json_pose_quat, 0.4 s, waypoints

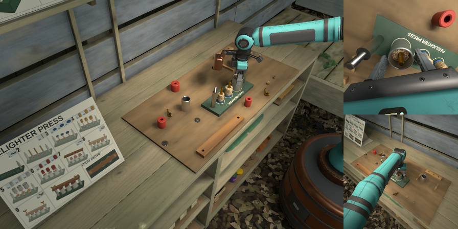R 712 44 90, 0 0 -100, -35 94 0, 68. Camera 513 1213 960, 31 -64 -70, -90 -44 0
{"arm": {"position": [0.712, 0.044, 0.090], "rotation": [0.002, 0.178, -0.984, 0.001], "gripper": 0.068}}

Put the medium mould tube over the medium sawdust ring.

{"arm": {"position": [0.713, 0.041, 0.133], "rotation": [0.000, 0.178, -0.984, 0.001]}}
